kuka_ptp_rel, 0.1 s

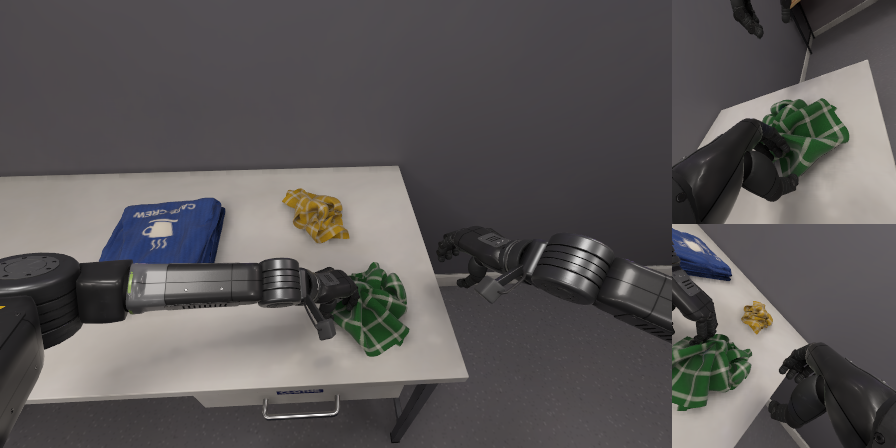R joints 34 72 -48 128 40 -48 42, 424 -251 1003, 20 7 -98, 92 34 21, 42, tips 15 18 124, 21 75 125, 4 76 126, -13 76 122, -28 78 110. L joints 69 27 -101 100 42 -39 38, 418 -31 876, 3 -4 -100, -57 82 -5, 33, tips 15 -23 124, 21 -71 126, 4 -71 126, -13 -72 122, -27 -74 109. Torso joints 391. Base. Head -3 45. Camera 73 -6 1486, 71 -4 -70, -5 -100 0

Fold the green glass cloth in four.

R: GRIP(42.7)
L: PTP_REL {A1 -0.45, A2 -0.56, A3 -0.32, A4 -1.37, A5 0.28, A6 0.57, A7 -0.55}
L: GRIP(33.4)
